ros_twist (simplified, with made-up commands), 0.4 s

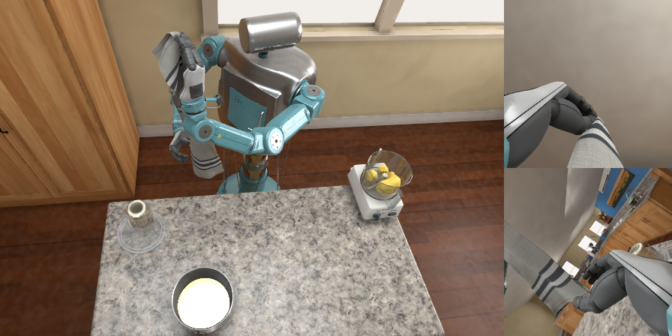R 445 -13 255, 7 98 21, 100 -7 1, 38, tips 15 20 125, 21 73 125, 4 73 125. L 496 61 799, -29 -77 57, -20 -53 -82, 0, tips 17 -44 123, 22 -55 126, 8 -51 125. Camera 975 607 1289, -49 -31 -81, -61 79 7

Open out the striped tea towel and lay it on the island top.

right_twist: {linear: {x: 0.003, y: 0.051, z: 0.001}, angular: {x: 0.00, y: 0.00, z: 0.00}}
right_gripper: {position: 0.038}
right_thumb: {thumb_x: 0.000, thumb_y: 0.000, thumb_z: 0.000}
right_index: {index_x: 0.000, index_y: 0.000, index_z: 0.000}
right_middle: {middle_x: 0.000, middle_y: 0.000, middle_z: 0.000}
left_twist: {linear: {x: 0.000, y: 0.000, z: 0.000}, angular: {x: 0.00, y: 0.00, z: 0.00}}
left_gripper: {position: 0.000}
left_thumb: {thumb_x: 0.000, thumb_y: 0.000, thumb_z: 0.000}
left_index: {index_x: 0.000, index_y: 0.000, index_z: 0.000}
left_middle: {middle_x: 0.000, middle_y: 0.000, middle_z: 0.000}
